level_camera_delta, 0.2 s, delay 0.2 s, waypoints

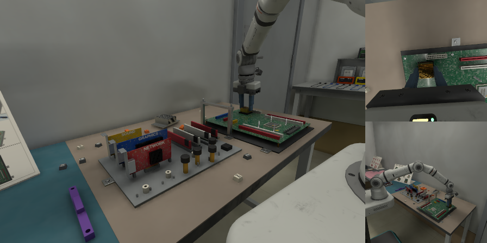R 290 221 844, 10 99 9, 63 1 -77, 37. Base. Camera 268, -1 32 95, 100 3 0

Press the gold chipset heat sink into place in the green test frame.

R499500500501500500463 B501500500
